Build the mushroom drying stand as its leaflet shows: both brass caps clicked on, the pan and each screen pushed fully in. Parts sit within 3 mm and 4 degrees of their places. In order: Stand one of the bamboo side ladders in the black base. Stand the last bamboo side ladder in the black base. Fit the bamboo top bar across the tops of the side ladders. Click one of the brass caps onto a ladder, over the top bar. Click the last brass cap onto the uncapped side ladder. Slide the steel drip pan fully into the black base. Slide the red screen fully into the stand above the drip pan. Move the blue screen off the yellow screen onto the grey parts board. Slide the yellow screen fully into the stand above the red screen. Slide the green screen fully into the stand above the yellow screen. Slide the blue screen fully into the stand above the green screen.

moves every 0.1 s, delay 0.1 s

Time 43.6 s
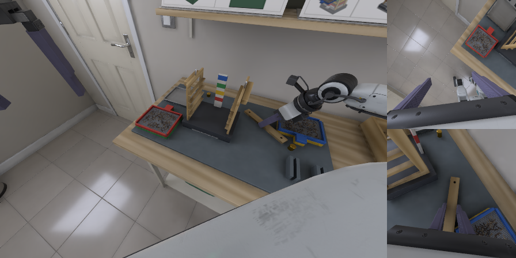C549 R580604350480590538588500548031e635536261 L421543308500600500594500533128e393488239

R494449501
R491443501
R488441500
R484441498
R480443498
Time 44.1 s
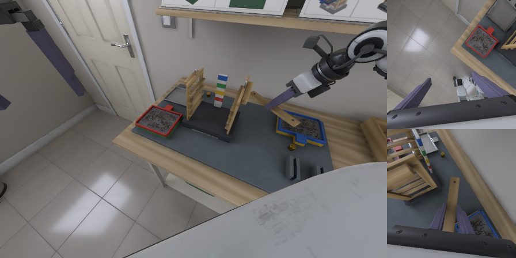C549 R576575350480590538588500548031e633534268 L421543308500600500594500533128e393488239

R471449499
R461455501500499501500
R452465504500492500500e477481540
R445475506500483500500
R441482508500473500500
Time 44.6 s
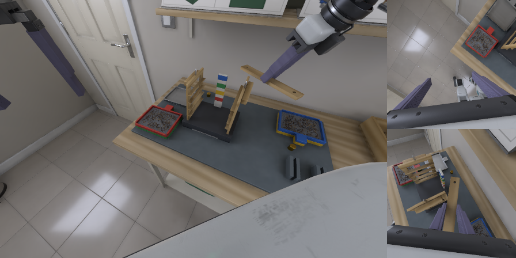C549 R555550350477591536583499555031e622525290 L421542308500600500594500533128e393488239

R441489509500467501500
R448495509501470501500
R457499507501478501500
R469501506501487501500
R478503505500494501500
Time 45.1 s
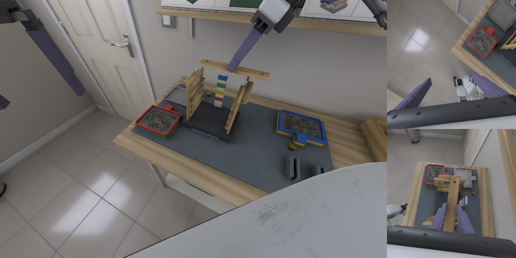C549 R527546354463591520547500588031e607521305 L421542308500600500594500533128e393488239

R485504504500498500500
R490506502
R495504501
hold
hold
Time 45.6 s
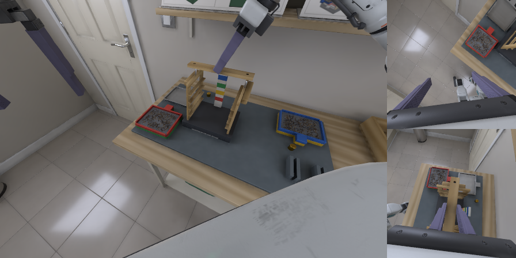C549 R521548356462591519544500590031e604521308 L421542308500600500594500533128e393488239

R500500500
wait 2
R511499500501500500500
R522499500
R529499499502500500500
R532500497502500499500
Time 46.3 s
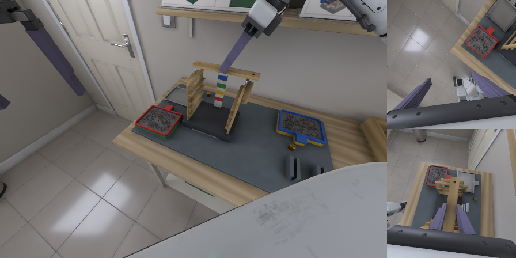C549 R529548356462590520544498590031e609523304 L421542308500600500594500533128e393488239

R531501495
R529503494501500499500
R525505493
R521505493501500499500
R513507495
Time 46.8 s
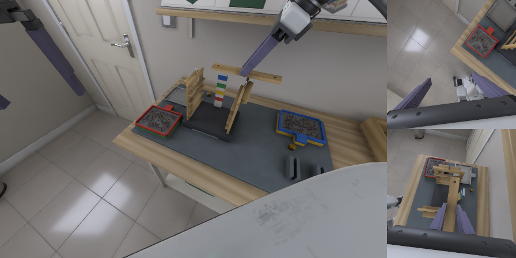C549 R544550352463590523544495590031e619526295 L421542308500600500594500533128e393488239

R506509497
R501507499
hold
hold
R500499500
hold
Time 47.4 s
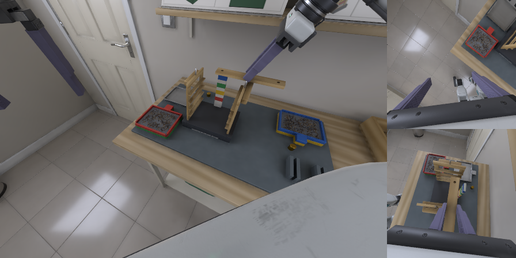C549 R546552352464590523544495590031e620527293 L421542308500600500594500533128e393488239

R500502501
R500504501501500500500
R501505502
R502506502
R502506503
R502503504
